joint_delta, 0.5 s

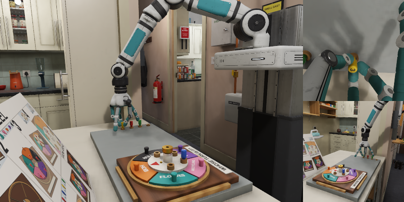R joints 28 60 86 0 33 23, 574 -271 55, 0 0 -100, 63 -77 0, 10, tips 0 -13 146, 98 -32 141, 7 10 147, -8 11 146, -93 -30 143. Torso joints 838. Base. Camera 827 670 319, -39 -90 -16, -92 40 -3

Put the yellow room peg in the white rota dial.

R490455534500511510490t500513493i495501502m493490493r506492494l504501502 B500500500
